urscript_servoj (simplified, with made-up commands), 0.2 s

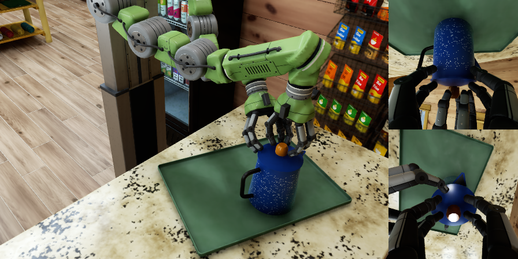R joints -7 63 8 44 116 152 130, 691 -126 198, 0 0 -100, 99 -13 0, 41, tips 19 -29 147, 18 28 147, -18 28 146, -18 -28 146. L joints -29 17 23 85 155 90 61, 644 -118 165, 65 -39 -66, 52 85 1, 63, tips 18 40 146, 18 -39 146, -18 -40 146, -18 40 146. Torso joints 824. Base. Camera 962 -796 730, -54 60 -59, 74 68 2
right: servoj([-0.1173, 1.0964, 0.1312, 0.7741, 2.0261, 2.6601, 2.2737])
right: rq_move(173)
right: set_thumb([0.019, -0.029, 0.147])
right: set_index([0.018, 0.028, 0.147])
right: set_middle([-0.018, 0.028, 0.146])
right: set_ring([-0.018, -0.028, 0.146])
left: servoj([-0.5009, 0.2914, 0.3961, 1.4863, 2.7061, 1.5712, 1.0626])
left: rq_move(128)
left: set_thumb([0.018, 0.040, 0.146])
left: set_index([0.018, -0.039, 0.146])
left: set_middle([-0.018, -0.040, 0.146])
left: set_ring([-0.018, 0.040, 0.146])
set_torso([0.824])
set_base([0.000, 0.000, 0.0000])

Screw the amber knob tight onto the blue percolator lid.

right: servoj([-0.1159, 0.9996, 0.2929, 0.7204, 2.0001, 2.6924, 1.7481])
right: rq_move(172)
right: set_middle([-0.018, 0.028, 0.147])
right: set_ring([-0.018, -0.029, 0.146])
left: servoj([-0.4971, 0.2967, 0.3889, 1.4727, 2.7143, 1.5741, 1.0646])
left: rq_move(127)
left: set_index([0.018, -0.040, 0.146])
left: set_middle([-0.018, -0.041, 0.147])
left: set_ring([-0.018, 0.042, 0.148])
set_base([0.000, 0.000, -0.0001])
